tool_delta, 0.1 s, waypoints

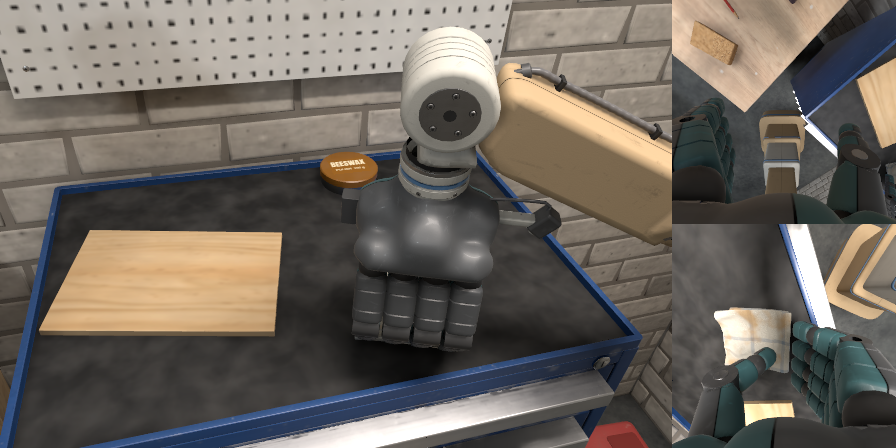R 96 440 427, 2 100 10, -14 10 -98, 23, tips 0 -26 180, 43 23 184, 14 23 184, -14 23 184, -43 23 184. L -354 323 236, 0 100 0, 50 0 87, 156, tips 0 97 180, 43 -93 183, 14 -93 183, -14 -93 183, -43 -93 183. Camera 1456, 2 61 79, 100 -4 0

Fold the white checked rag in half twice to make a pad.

R500501510500500500501t500499500i500500500m500500500r500500500l500500500 L500500499500500500500
